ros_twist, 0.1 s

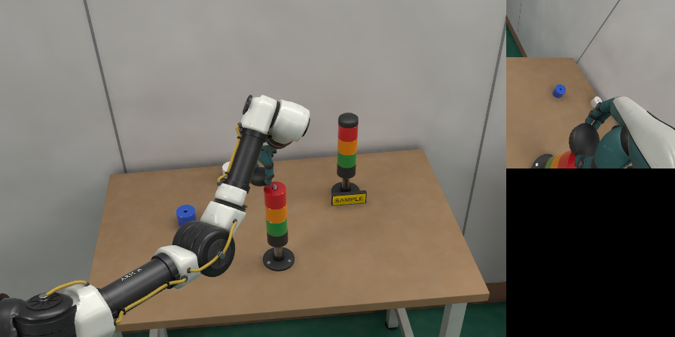R 538 -539 1108, 0 1 -100, 85 53 1, 48, tips 15 15 124, 24 77 125, 6 77 125, -10 42 58, -22 41 53. Base. Camera -618 -554 2021, 79 2 -61, -2 -100 -6

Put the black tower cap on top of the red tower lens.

twist: {linear: {x: -0.032, y: -0.081, z: -0.004}, angular: {x: -0.04, y: -0.03, z: 0.03}}
gripper: {position: 0.033}
thumb: {thumb_x: 0.000, thumb_y: 0.000, thumb_z: 0.000}
index: {index_x: 0.000, index_y: 0.000, index_z: 0.000}
middle: {middle_x: 0.000, middle_y: 0.000, middle_z: 0.000}
ring: {ring_x: 0.000, ring_y: 0.000, ring_z: 0.000}
little: {little_x: 0.000, little_y: 0.000, little_z: 0.000}
cmd_vel: {linear: {x: 0.000, y: 0.000}, angular: {z: 0.00}}
